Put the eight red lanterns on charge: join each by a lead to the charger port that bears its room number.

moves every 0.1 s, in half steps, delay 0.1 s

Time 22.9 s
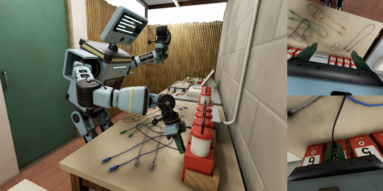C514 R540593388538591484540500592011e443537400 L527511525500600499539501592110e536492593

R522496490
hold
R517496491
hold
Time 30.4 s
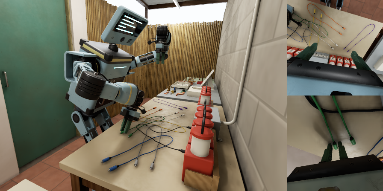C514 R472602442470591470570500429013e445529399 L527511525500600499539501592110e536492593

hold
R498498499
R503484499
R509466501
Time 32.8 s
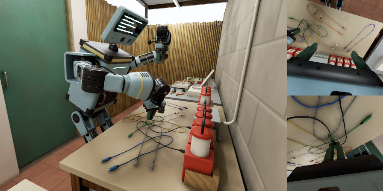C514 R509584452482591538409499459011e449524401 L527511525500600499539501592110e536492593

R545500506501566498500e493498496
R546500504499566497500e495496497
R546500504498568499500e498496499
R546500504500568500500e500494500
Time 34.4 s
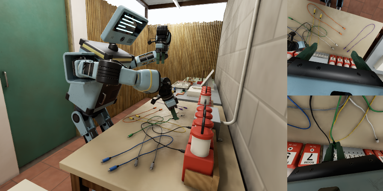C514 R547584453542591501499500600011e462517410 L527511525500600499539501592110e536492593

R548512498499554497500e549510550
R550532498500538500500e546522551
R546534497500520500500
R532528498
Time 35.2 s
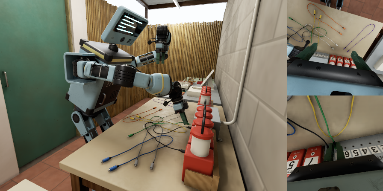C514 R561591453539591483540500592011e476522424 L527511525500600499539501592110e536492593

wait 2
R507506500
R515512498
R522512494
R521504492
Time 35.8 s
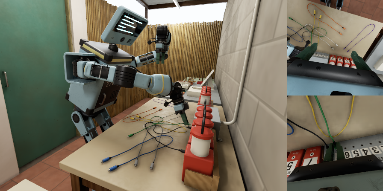C514 R563592452538591483540500592011e476523426 L527511525500600499539501592110e536492593

R521500492
R521498489
R523498488499500497500
R526498488
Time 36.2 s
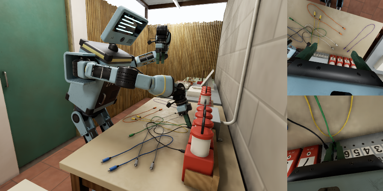C514 R566593451538591484539500592011e478525428 L527511525500600499539501592110e536492593

hold
hold
hold
R508498495
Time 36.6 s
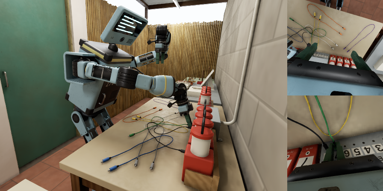C514 R567593451537592484540500592011e479525430 L527511525500600499539501592110e536492593

R498500499
R497500501
R497498501
R497498501
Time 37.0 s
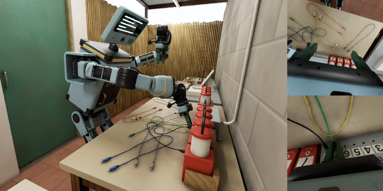C514 R567593451539591483539500592011e478525428 L527511525500600499539501592110e536492593

hold
R497498501500500500510 L501502503
L503508511499502497500e497494521
R495496501 L508518526497504493500e492488544
R493486503 L517536550496508488500e486490582
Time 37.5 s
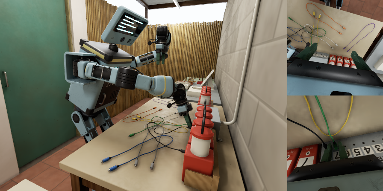C514 R567593451539591484539500592021e478525428 L528512526501600499539501592110e536491595

R487474506e496476491 L524550568493510484500e478492608
R472458509499506502500 L527558579491510483500e468502620
R456448507499514502500 L526558581490512482500e466524619
R436464494499532502500 L526562581490512482500e466548612
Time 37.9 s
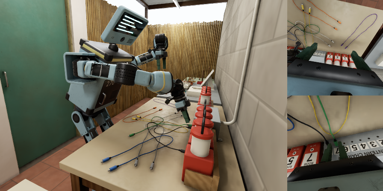C514 R562586452538591482542500591021e476520426 L533523541513599493546500589110e531490616

R424482483499552502500 L527562579490512482500e459558608
R417496476498562503500 L529562580490512482500
R415500475498564503503 L528560582490512482500
R412500475497564505500 L526558578490512482500
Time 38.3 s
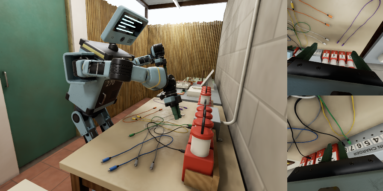C514 R546582449528591469572502569021e472516420 L539537558525595483555500584110e522502640

R412500475497566505500 L524554573490512485500
R414500476498566503500e486496485 L518540555493508489500
R414502476498566503500 L512526535495504492500
R413500478500566504500 L505512515498502496500
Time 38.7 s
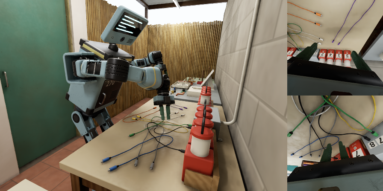C514 R528582444509591458596504529024e468515416 L543547572533591475561500580110e506513658

R412500480499566506500
R411500482499564506500e471506474
R413500483500564504500e466504471
R413500483501566505500e462494470
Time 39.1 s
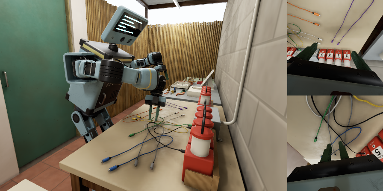C514 R509582439486590459598507482024e463517411 L544548573534591474561500579110e503515660

R413504485502562504500e459486471
R419522487501548503500e456500469 L500500500
R430542488501532503500e457520470
R451544492501516503500e468530479
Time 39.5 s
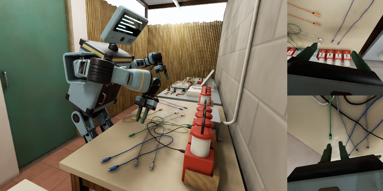C514 R492585436470590469583509445024e454516404 L544548573534591474561500579110e503514660

R473532495e477548488
R487516499e484540492
R496508500
hold
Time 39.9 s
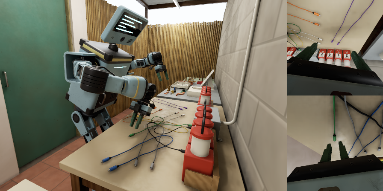C514 R486591435468590471581510442024e448524401 L544548573534591474561500579110e503514660

hold
R498514499
R494532499
R492540498
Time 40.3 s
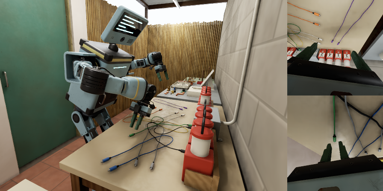C514 R486593435468590471581510442024e449524401 L544548573534591474561500579110e503514660

R491540495500498500500
R494534494
R494526494
R497514498
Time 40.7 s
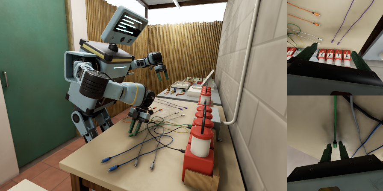C514 R484601434468590470581510442024e448529401 L544548573534591474561500579110e503515660

hold
hold
R498504499
R498502499502500501476
hold
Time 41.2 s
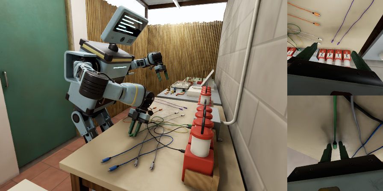C514 R484601434468590470581509442024e447529401 L544548573534591474561500579110e503515660

hold
hold
R499498502
R502486501
R507468500
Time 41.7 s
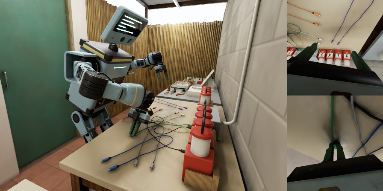C514 R484601434468590471581510442011e447529401 L544548573534591474561500579110e503515660

R515442498
R523426497500494500500e507458500
R541432494498476499500
R558450493498456499500
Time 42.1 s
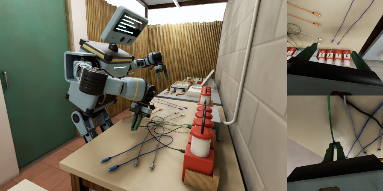C514 R487590433469590470582510444011e448524400 L544548573534591474561500579110e503515660

R569472490499444497500
R572490489500438496500
R572500492500434496500e517488510
R572502492500432496500e516486512
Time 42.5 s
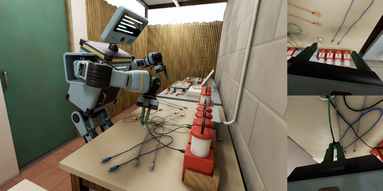C514 R501583432484590461597508478011e453519403 L544548573534591474561500579110e503515660

R574500493500434496500
R573500495500434496500
R572504496502434497500
R571502498503434495500e498494499
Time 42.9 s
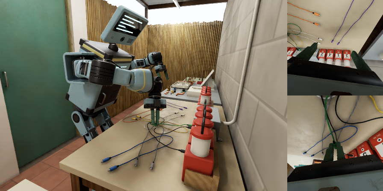C514 R516583430507591458596506527011e455517405 L544548573534591474561500579110e503514660

R571500498503434495500
R571500498502432497500
R570500500504434498500
R570504500504436498500
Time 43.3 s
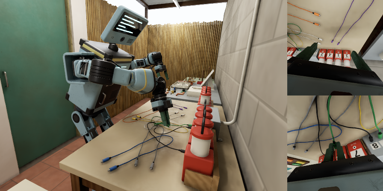C514 R530584430525591466576503565011e455517405 L544548573534591474561500579110e503514660

R568518496504450498500e514510508
R566530495504466498500e526516518
R552532494501484498500
R534526494
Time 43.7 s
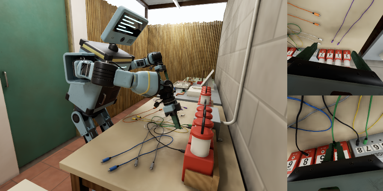C514 R546587429538591482542500591011e458519407 L544548573534591475561500579110e503515660

R514518497500500500500
hold
hold
hold
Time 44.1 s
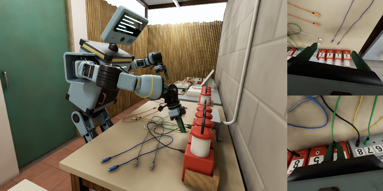C514 R551590429539591483540500592011e461522409 L544548573534591474561500579110e503514660

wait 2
R508508498
R516514496
R522512494
R524504491
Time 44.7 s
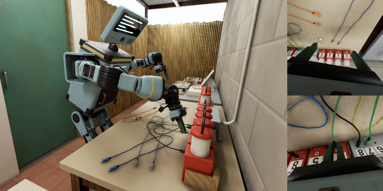C514 R552592428539591483540500592011e462523410 L544548573534591474561500579110e503514660

R524500491
R522498490
R525498489
R526500488
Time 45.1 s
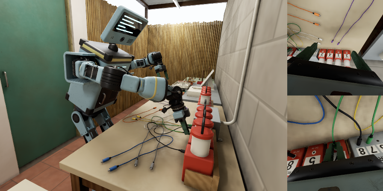C514 R556593427538591484540500592011e465524413 L543547573534591474561500579110e503514660

R521500489
hold
hold
hold
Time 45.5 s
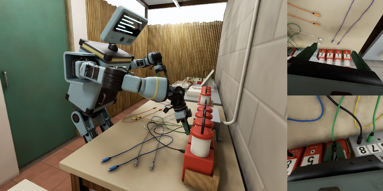C514 R558593426537592484540500592011e466525414 L543547574534591474561500579110e503514660

R507500497
R497500501
hold
hold
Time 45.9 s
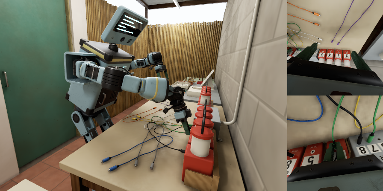C514 R558593426538591483540500592011e465524413 L544548573534591474561500579110e503514660

hold
hold
R497498501500500500510
hold
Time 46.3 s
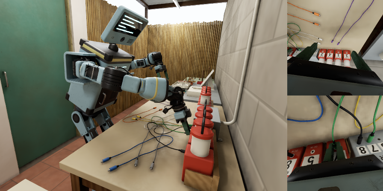C514 R558593426539591483540500592011e465524413 L544548573534591474561500579110e503514660

hold
R499500502
R499500502e500492500
R493488503
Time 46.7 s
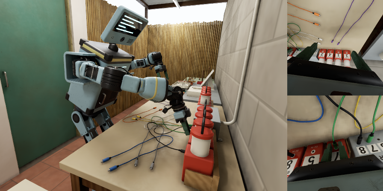C514 R557593427539591483540500592021e465524413 L544548573534591474561500579110e503514660

R485470505
R468456502500506500500
R453448493500514500500
R435464468500532500500
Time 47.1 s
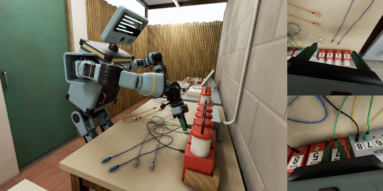C514 R552586427538591482542500591021e462520410 L544548573534591474561500579110e503514660

R420484443500552500500e452484464
R412498429500562500500e446484465
R411500426500564500500
R410500428500564500500
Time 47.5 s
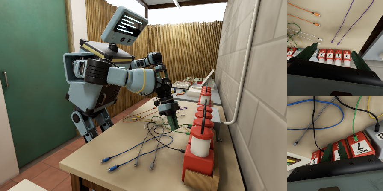C514 R535582415530590469573500569021e452516402 L544547573534591474561500579110e503515660

R408504428501564503500
R410498428499564502500
R408500428499564502500e450496479
R408500431500562500500e449496481
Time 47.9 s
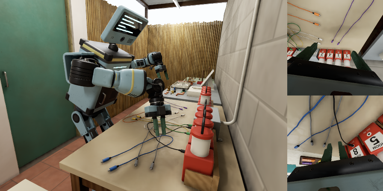C514 R516582400512591459596500528021e440517397 L544548573534591474561500579110e503514660

R410502432500560500500e447502483
R421522441500548500500e454510487
R435542452499530502500
R454544468499514502500
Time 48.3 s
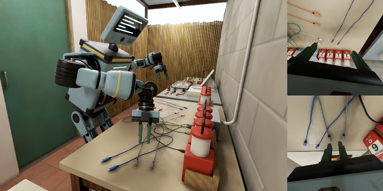C514 R498585386496591458599499489021e429517393 L544547573534591474561500579110e503515660

R474534482
R488518493
R497506498
hold
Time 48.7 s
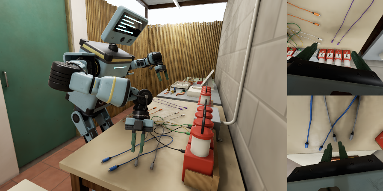C514 R493591382494591458599500485021e424520392 L544548573534591474561500579110e503515660

hold
R501514498
R500530496
R501540491500502500500
R499540490
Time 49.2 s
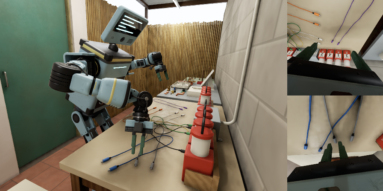C514 R493594382494591458599500485021e424521392 L544548573534591474561500579110e503515660

R500534493
R500524493
R500512496
hold
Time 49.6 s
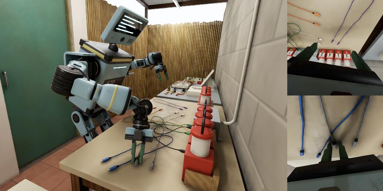C514 R493602380493591458599500485021e426524392 L544548573534591474561500579110e503515660

hold
hold
R499500497500500500479
hold
hold
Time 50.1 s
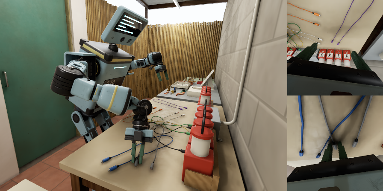C514 R493602380494591458599500485012e426524392 L544548573534591474561500579110e503515660

R500500500
R500498500
R503484502
R507466504e504482500
R512442507500498500500
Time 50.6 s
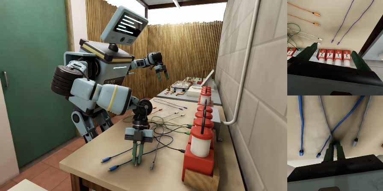C514 R493600380494591458599500485011e425524392 L544548573534591474561500579110e503515660

R521428512502492501500
R539436524502474501500
R558454535500456500500
R569476541500442500500e526486506
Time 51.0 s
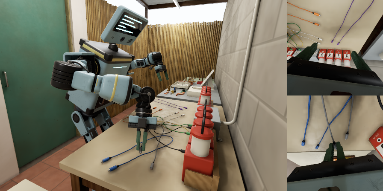C514 R498587383497591458600500493011e426519392 L544548573534591474561500579110e503514660

R570492542500436500500e526490506
R569500544500434500500e522496506
R568500546500434500500e524500507
R568500546501434498500e525498508
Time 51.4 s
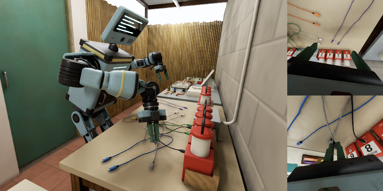C514 R513584392516591461593501538011e432517394 L544548573534591475561500579110e503515660

R568502546503434499500
R568500546503434499500
R567502544500436500500
R567516540498448499500
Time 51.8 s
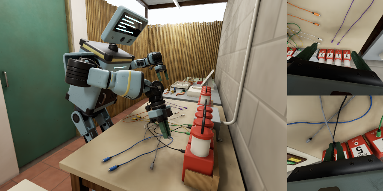C514 R527584402532591474564500577011e438517396 L544548573534591474561500579110e503514660

R564528534500464500500
R550532521500482500500e545512522
R533524511
R517514503
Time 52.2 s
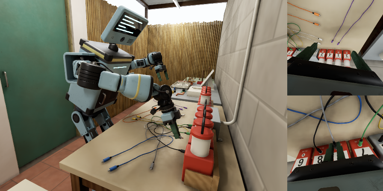C514 R539588409538591483540500592011e447520400 L544548573534591475561500579110e503514660

hold
hold
hold
hold
R508506498
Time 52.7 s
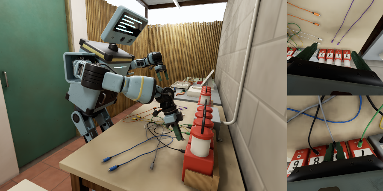C514 R543591410539591483540500592011e449521401 L544548573534591474561500579110e503514660

R517512494
R521512492
R521506492
R522500490
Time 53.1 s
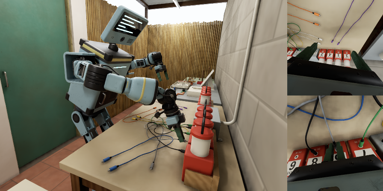C514 R546593408538591483540500592011e452522403 L544548573534591474561500579110e503514660

R522498490
R526498488499500497500
R526498488
R521498489
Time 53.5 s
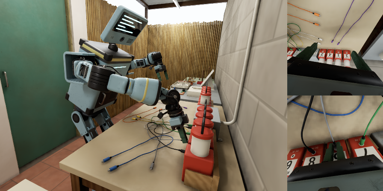C514 R549593407537591484539500592011e455523405 L543547574534591474561500579110e503514660

hold
hold
hold
R506498494
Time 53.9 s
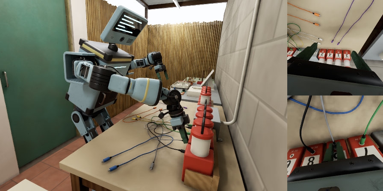C514 R549593407537592484540500592011e456523405 L543547574534591474561500579110e503514660

R498498499
R497498501
R497498501
hold
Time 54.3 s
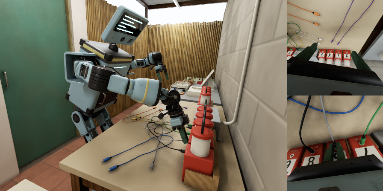C514 R549593407539591483539500592011e454523404 L544548573534591474561500579110e503514660

hold
R497498501500500500510
hold
hold
